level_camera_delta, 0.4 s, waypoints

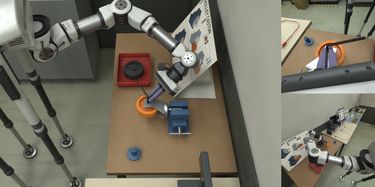R 16 1015 705, -70 59 -40, -49 0 87, 5. Camera 1150, -2 81 58, 100 3 0

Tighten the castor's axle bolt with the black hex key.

R502499501501500500515
